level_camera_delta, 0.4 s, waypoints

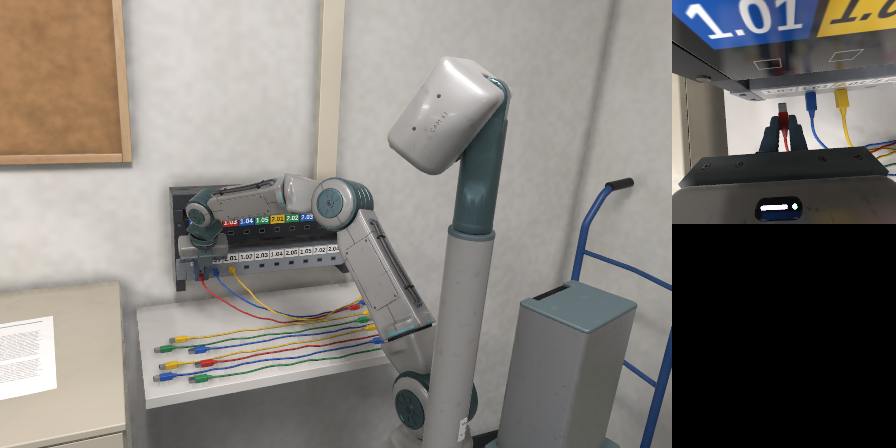R -313 529 1220, -16 90 39, 93 1 37, 13. Base. Camera 660, 2 30 96, 100 -5 0

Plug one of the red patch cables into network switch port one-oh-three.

R493499513500500500487 B500500500
